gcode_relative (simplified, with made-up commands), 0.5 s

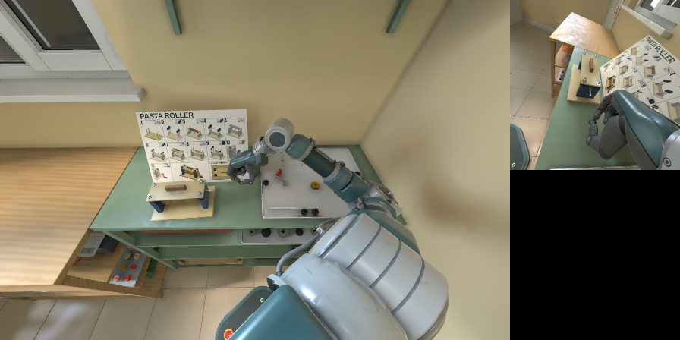R 406 -231 141, -15 19 -97, 85 53 -2, 3, tips 18 33 107, 19 58 109, 7 44 65, -10 43 58, -22 41 53. Base. Head -39 50. Camera 111 -54 618, 50 -40 -77, -63 -78 0

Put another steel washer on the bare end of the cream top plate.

G91 G1 X90.4 Y86.9 Z1.3 A-0.2 B-0.1 C9.5 S0.0
